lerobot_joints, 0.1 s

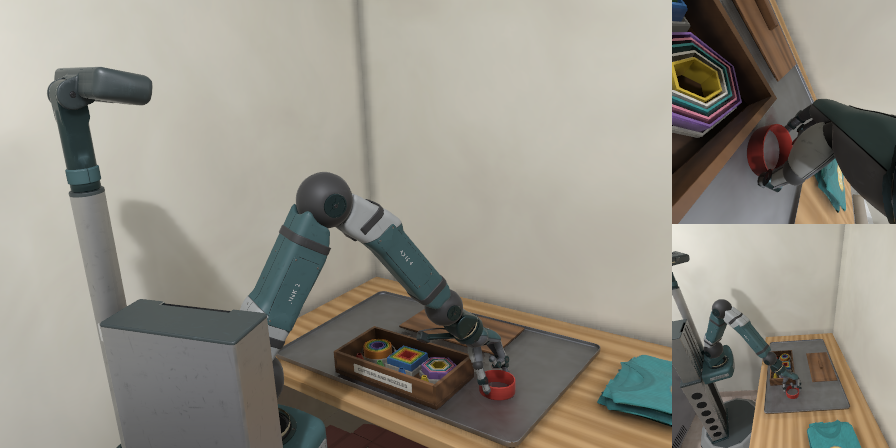R joints 41 24 121 -5 -31, 457 -357 35, -10 -32 -94, 95 -30 0, 50, tips 15 2 124, 15 90 125, 7 44 74. Torso joints 542. Camera -779 -575 780, 87 40 -29, 39 -92 -8
{"j1.pos": 41.5, "j2.pos": 23.5, "j3.pos": 120.6, "j4.pos": -5.3, "j5.pos": -30.7, "grip.pos": 52, "thumb_x.pos": 15.3, "thumb_y.pos": 1.7, "thumb_z.pos": 124.2, "index_x.pos": 15.1, "index_y.pos": 89.7, "index_z.pos": 125.2, "middle_x.pos": 6.6, "middle_y.pos": 43.5, "middle_z.pos": 74.0, "t1.pos": 541.7}

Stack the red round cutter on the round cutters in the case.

{"j1.pos": 41.5, "j2.pos": 21.8, "j3.pos": 120.4, "j4.pos": -3.4, "j5.pos": -30.8, "grip.pos": 36, "thumb_x.pos": 15.3, "thumb_y.pos": 7.5, "thumb_z.pos": 125.2, "index_x.pos": 15.2, "index_y.pos": 83.4, "index_z.pos": 126.0, "middle_x.pos": 6.6, "middle_y.pos": 43.5, "middle_z.pos": 71.0, "t1.pos": 541.8}
